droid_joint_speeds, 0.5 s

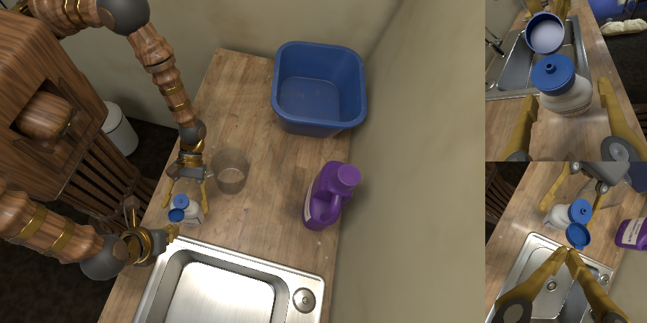R joints 141 -5 -5 109 -117 37 -159, 489 -158 207, 19 43 -88, 94 19 29, 0. L joints 119 -10 16 95 -88 40 -151, 483 -76 142, 10 -80 -59, -99 -13 0, 100. Torso joints 543. Camera 672 -232 872, -9 41 -91, 96 27 2

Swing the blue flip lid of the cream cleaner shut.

[0.00, 0.00, 0.00, 0.00, 0.00, 0.00, 0.00, 1.00, -0.01, 0.00, 0.00, -0.01, -0.01, 0.01, 0.01, 0.27, 0.000]
